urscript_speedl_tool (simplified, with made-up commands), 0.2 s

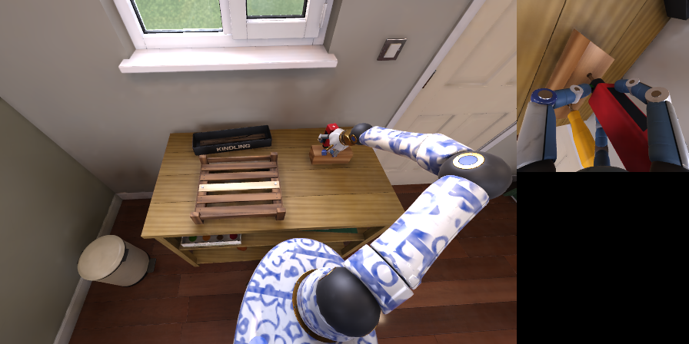R 323 676 643, -11 79 60, -13 -61 78, 44, tips 0 -28 143, 28 11 145, -29 13 145. Base. Camera 810, 0 82 58, 100 0 0

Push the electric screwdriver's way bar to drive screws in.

speedl(in_tool([-0.003, 0.014, -0.007, 0.29, -0.03, 0.02]), a=5)
rq_move(137)
set_thumb([0.000, -0.052, 0.011])
set_index([0.041, 0.038, 0.003])
set_middle([-0.037, 0.037, 0.004])
set_base([0.000, 0.000, 0.00])
